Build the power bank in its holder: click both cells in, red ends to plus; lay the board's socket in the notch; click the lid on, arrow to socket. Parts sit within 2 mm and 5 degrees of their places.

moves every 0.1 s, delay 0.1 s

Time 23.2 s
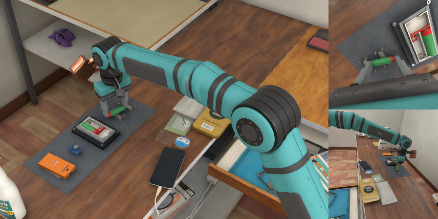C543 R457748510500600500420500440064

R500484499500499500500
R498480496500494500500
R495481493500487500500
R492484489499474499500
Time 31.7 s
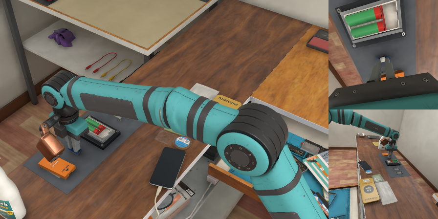C543 R429749468500600500581500442012

hold
R501491500
R501484500500501500500
R506479503499506500500
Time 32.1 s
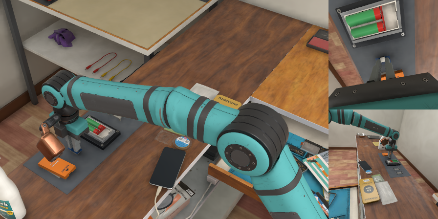C543 R429748468500600500581500442012

R512480507499514500500
R518483511498527499500
R522485514498539498500
R525489515497549497500
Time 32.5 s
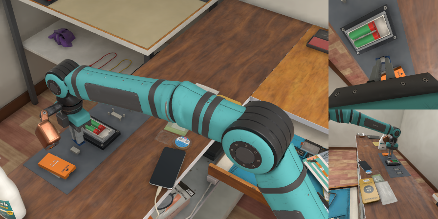C543 R434741471501600498565498424012

R526492516498553496500
R526495516498554496500
R526497516498554495500
R525500515498552495500
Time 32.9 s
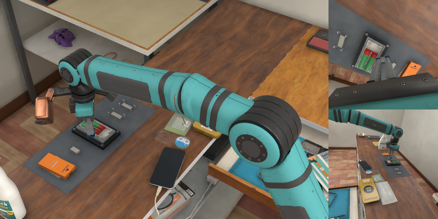C543 R443739477503600493502493400012

R523503514499548494500
R516505509500537495500
R509505505500524496500
R504503501500512498500
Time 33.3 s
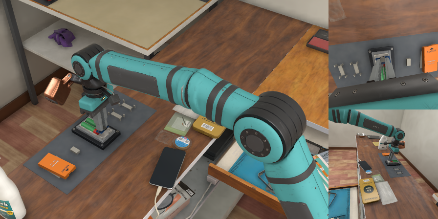C543 R450741482505599489447493415012

hold
hold
hold
hold
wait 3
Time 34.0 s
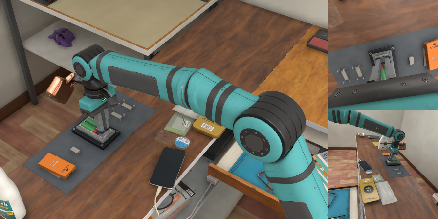C543 R451741482505599489442494419012

hold
R501502500500501501500
R500506500
R500506500
R500504500
hold
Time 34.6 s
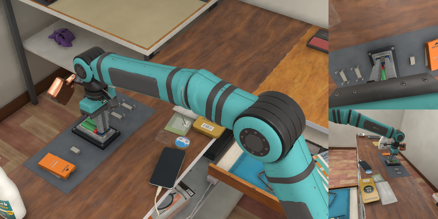C543 R450743483504599489441493419012

R501499501
R501499501503500502500
R501500501506500503500
R501500499509500504500
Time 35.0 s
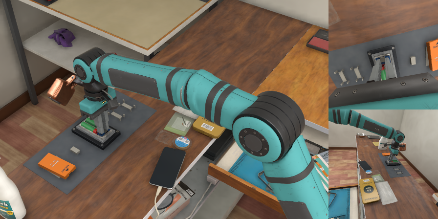C543 R450744483504599490441494419012

R501500499508500503500
R501500499506500503500
R502502499
R502502499
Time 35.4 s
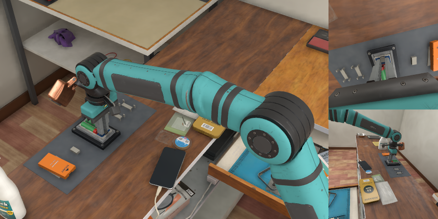C543 R450745483500600499441499419012

R502501499
R501500499
hold
hold
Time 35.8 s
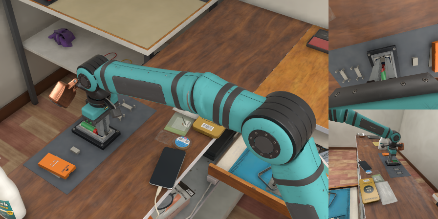C543 R450746483499600500441500419012

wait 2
R501499500500500500510
R501499500500500500506
hold
R501498499
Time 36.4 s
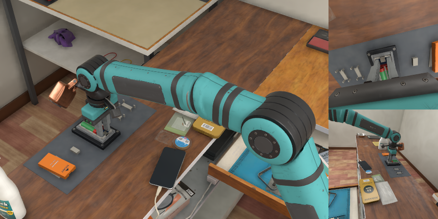C543 R450746483499600500441500419018

R501495499
R501489499
R494485493
R481484481
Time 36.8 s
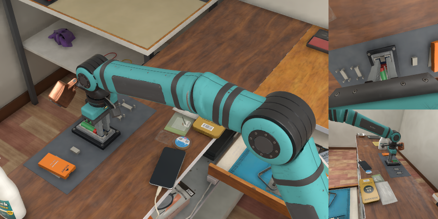C543 R450745483499600500441500419018

R468488469500498500500
R461491462500497500500
R458495459500496500540
R457497458500495500540
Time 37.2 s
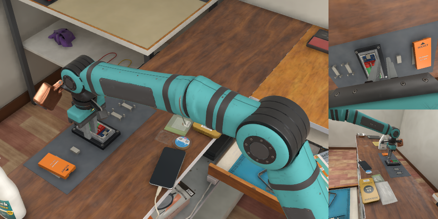C543 R440741473499600500443500418018

R458501459499495500538
R461504462499496500500
R469507469500496500500
R479508478
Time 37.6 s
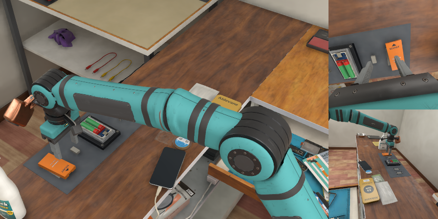C543 R424741458500600500448500415062

R490506488500498501500
R497504496
hold
hold
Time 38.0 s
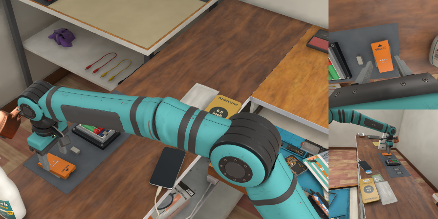C543 R418744452500600500450500413062

hold
hold
R501504500
R501509500
R501512500
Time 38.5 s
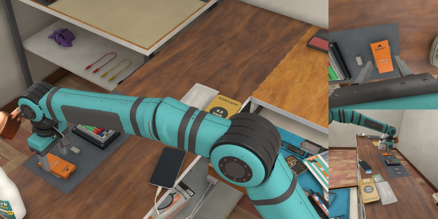C543 R418745452500600500450500413062

R502511499
R502508499
R501506499
hold
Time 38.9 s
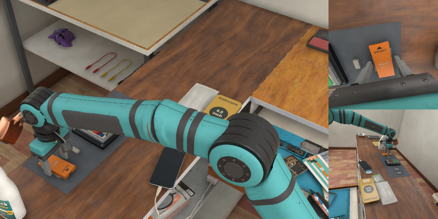C543 R419750452500600500450500413062

R501500500
hold
R501498500500500500471
hold
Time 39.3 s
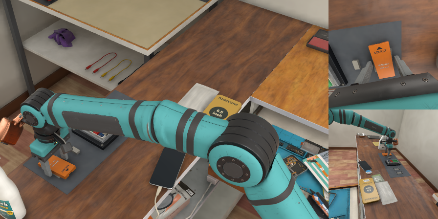C543 R418751452500600500450500413062

hold
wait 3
R502491499
R503483501
R510475513499501500500
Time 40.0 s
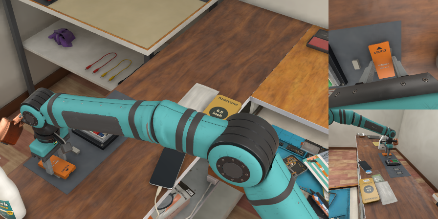C543 R418750452500600500450500413047

R519474527
R528478540498503500500
R533483545498504500500
R535489548498505500500
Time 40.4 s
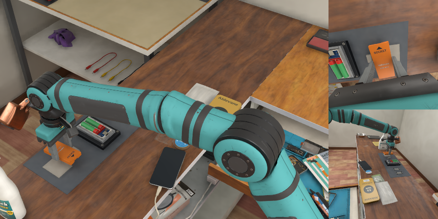C543 R424742461500600498449498414047

R536492549498504501500
R534497547498504501500
R532500543498504500500
R523505531
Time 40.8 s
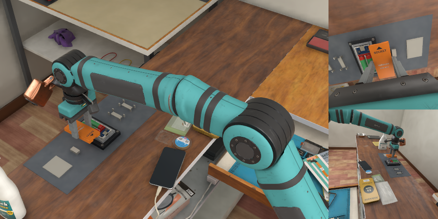C543 R437739479499600495444495417047

R515507519499502500500
R507505508500501500500
hold
hold
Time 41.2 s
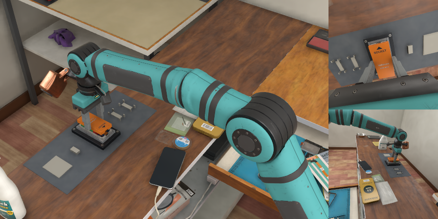C543 R443742488499600493441494419047

hold
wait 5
R501502499
R501506499500500501500
R501506500
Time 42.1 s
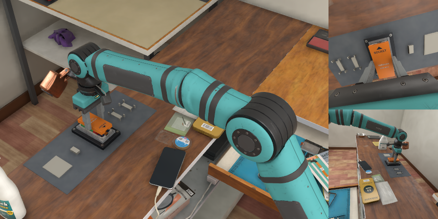C543 R443742488499600494441494419047

R501504500
R501501498
R501500496501500500500
R502499497502500500500
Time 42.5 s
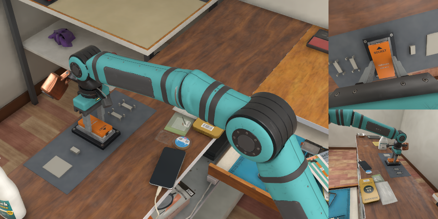C543 R443744488498600494441494419047

R502499498504500500500
R501500499504500499500
R501500499504500499500
R501502500503500499500
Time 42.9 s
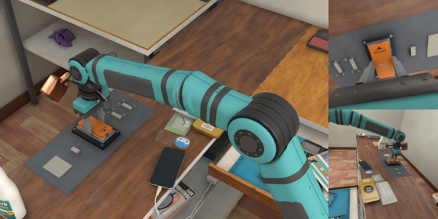C543 R443745487498600498441497419047

R501504501
R501507501
R501510501
R501513501
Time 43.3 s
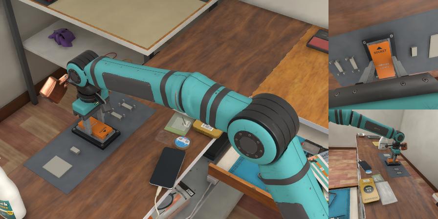C543 R443745487499600500442500419047

R501514500
hold
R501513500
R501508500
R501502500
R501501500
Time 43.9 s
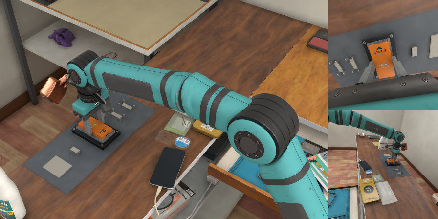C543 R443746488499600500442500419047

hold
hold
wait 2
R501501500500500500515
hold
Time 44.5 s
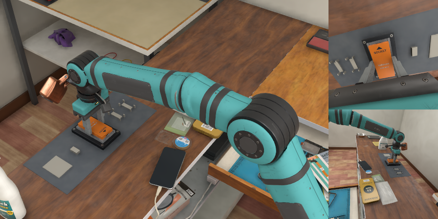C543 R443746488499600500442500419049

hold
hold
R502494499
R501487499
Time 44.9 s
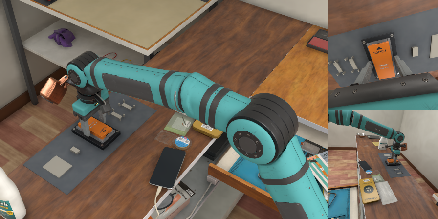C543 R443746488500600500442500419062

R502476499
R503465498
R507456495
R511449491
